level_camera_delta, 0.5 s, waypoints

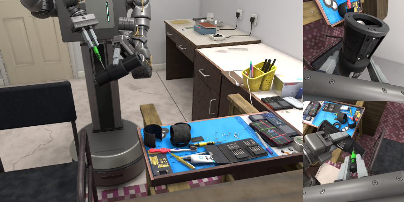R -245 288 1080, 42 81 -41, -71 1 -71, 16. L -137 376 1041, -12 65 -75, -36 -73 -57, 69. Camera 611, -1 46 89, 100 3 0

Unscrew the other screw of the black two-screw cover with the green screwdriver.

R501501498500500499484 L499498501500500500481
